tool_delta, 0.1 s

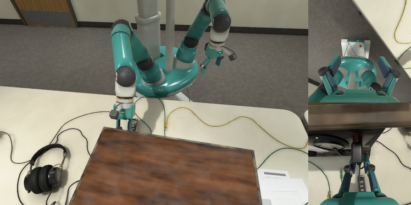R -140 622 370, -11 81 -57, -98 0 19, 21. L 255 592 726, 0 100 0, -80 0 -60, 96. Camera 736, -3 75 66, 100 4 0

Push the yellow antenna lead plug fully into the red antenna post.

R494497484500500500500
